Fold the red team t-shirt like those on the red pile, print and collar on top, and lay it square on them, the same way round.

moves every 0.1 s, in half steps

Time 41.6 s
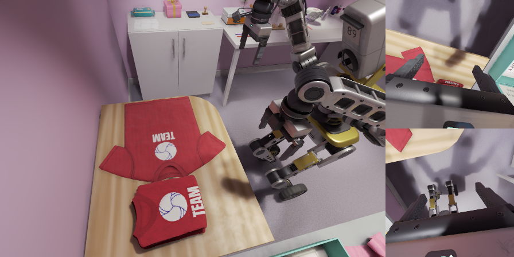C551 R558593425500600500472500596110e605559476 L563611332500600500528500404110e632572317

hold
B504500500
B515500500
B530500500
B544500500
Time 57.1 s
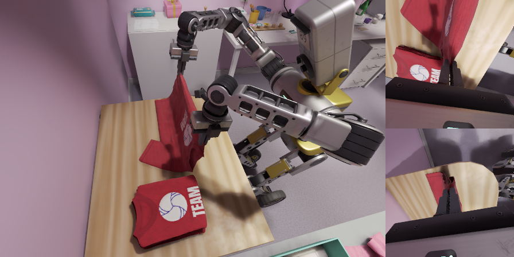C551 R489621432486599496596515523003e548581484 L511622338486599496596515522004e583572307

R517448505498500506500 L517448505498500506500
R517448505498500506500 L517448505498500506500
R517448507498500508500 L517448505498500506500
R517448507498500508500 L515448506498500508500e525476507
R517448507498500508500 L515446506498500508500e525476509
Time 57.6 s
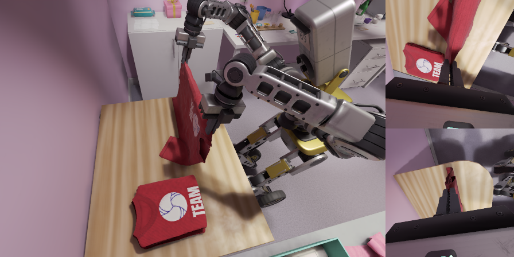C551 R494608434480598495595521522003e553578486 L516608339480598495595521522004e589567308

R517448505500500506500 L517448505498500508500e523478506
R515448504500500506500 L517448505498500508500e521482506
R517448505498500508500 L517448505498500506500e521482506
R517448507498502508500 L517448505498500506500e521482508
R517448505498500508500 L517448505498500508500
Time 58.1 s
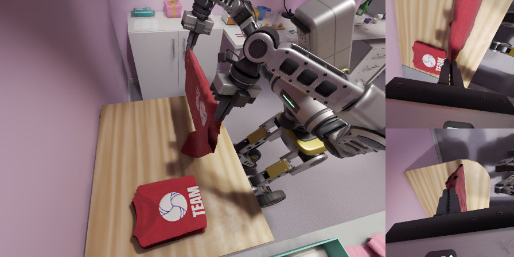C551 R498594435473596494594527522003e557573486 L520594340474596494594527522004e595561310

R518448503498500508500 L517448505498500508500
R517448505498500508500 L517448505498500508500
R517448505500500506500e519478493 L517448505498500508500
R515450504500500506500e519478491 L516450502498500508500
R516454502498500506500 L516456502498500506500
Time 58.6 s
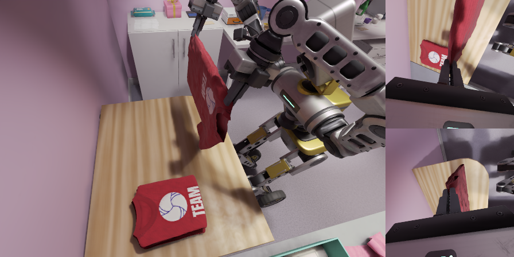C551 R503580436467594493592533522003e561568485 L525580341467594492592534521004e600557312

R514462504498500506500 L512462503498500506500
R510468503498500506500 L510468503
R508476502 L508474500499500504500
R506484502499500502500 L506484502
R504490501 L502490501
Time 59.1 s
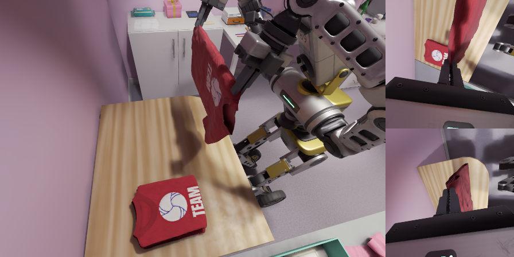C551 R506572437464593491590537521003e563566484 L528572342464593491590537521004e602556314

hold
hold
hold
hold
hold
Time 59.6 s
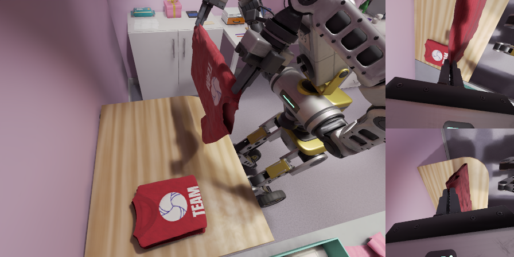C551 R506571437464593491590537521003e563566483 L528572342464593491590537521004e602556315

hold
hold
hold
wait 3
R498502499
R496504499 L498504499
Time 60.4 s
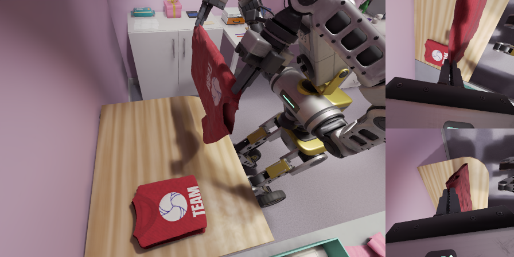C551 R506572437464593491590537521003e563566483 L528572342464593491590537521004e602556314

R492506498499500502500 L494508498499500502500
R490510497 L488512497
R486514498 L486514496
R482518497 L483518495
R476522496499500502500 L479520494499500502500
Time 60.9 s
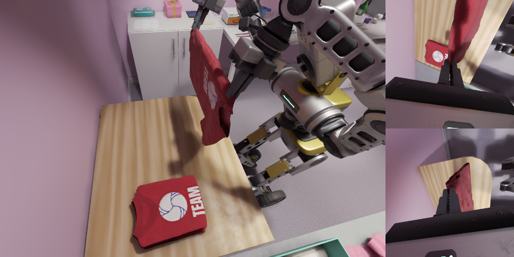C551 R502575436463593491590538521003e562567484 L524576341463593491590538521004e600557313

R474524495 L473522493
R471524494499500504500 L471524492499500504500
R469524492 L467526493
R467524491499500504500 L467524491499500504500e487506503
R465524493499500504500 L465522491499500504500
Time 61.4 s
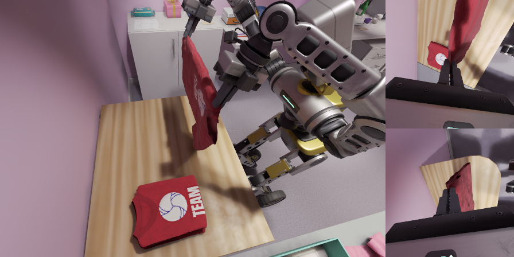C551 R494582434461592490589540521003e558570483 L516582339461592491589540521004e596559313

R465522493499500504500 L465522493498500506500
R465522493499500504500e491502494 L465524493
R467524491501500504500 L467526491499500504500
R469526492501500504500 L469526492
R469528494499500504500 L471528492499500504500
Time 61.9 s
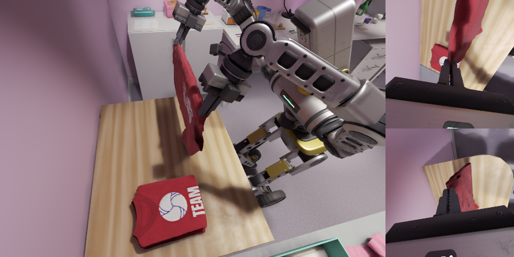C551 R485589432458590490588543521003e555571482 L507589337458590490588543520004e592562313

R469528494499500504500 L469528494499500504500
R471530494499500504500 L471528494499500504500
R471530492499500504500 L471528492499500504500
R471530494499502504500 L469530492499500504500
R469528494499502504500 L469530494499500504500
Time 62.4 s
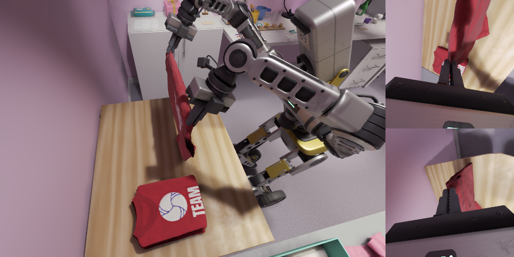C551 R477597430455589490587546520003e552575481 L499597335456589489587546520004e587566312

R469526494499500504500 L469528494499500504500
R469526492499498504500 L469526492499500504500
R467526491498500506500 L469526492499500504500
R467526493 L467524491500500506500
R469524494499500504500 L467526491
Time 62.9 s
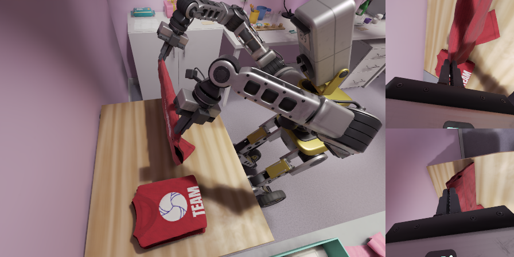C551 R468604428453587489585549519003e548578479 L490604333452587489585549520004e583570313

R469526492499500504500 L467526493499500504500
R467526493499500504500 L469528494497500503500
R469528494499500504500 L469528494499500504500
R471528492499500504500 L471526492499500504500
R471528492501500504500 L471528492499500504500
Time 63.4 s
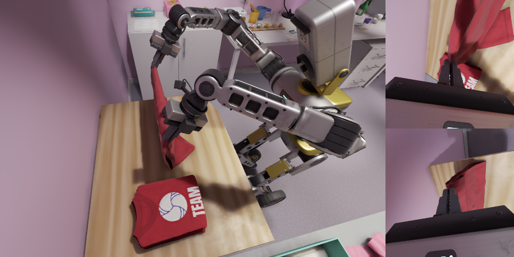C551 R460611426450586488584551519003e544581476 L482611331450586488584551519004e577575314

R471526494501500504500 L473526493499500504500
R472524495499500504500 L473526493499500504500
R478522496499500504500 L477522494499500504500
R483520495499500504500 L480520497
R485516496 L486516496499500502500
